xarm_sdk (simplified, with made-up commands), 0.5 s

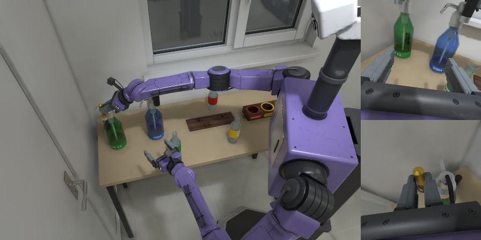R 834 -92 307, 82 10 -57, 12 -99 0, 17. L 574 -15 198, 77 -62 -14, -63 -78 0, 94. Base. Camera 292 617 1075, 18 -67 -72, -97 -25 -2
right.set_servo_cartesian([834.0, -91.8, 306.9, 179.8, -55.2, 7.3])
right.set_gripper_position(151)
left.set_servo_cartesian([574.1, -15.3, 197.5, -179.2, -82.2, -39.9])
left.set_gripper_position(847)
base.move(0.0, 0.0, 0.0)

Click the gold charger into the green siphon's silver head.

right.set_servo_cartesian([834.2, -91.8, 304.5, 179.9, -55.0, 7.2])
right.set_gripper_position(2)
left.set_servo_cartesian([574.5, -15.4, 197.1, -179.3, -82.2, -39.8])
left.set_gripper_position(850)
base.move(-0.1, 0.0, 0.0)
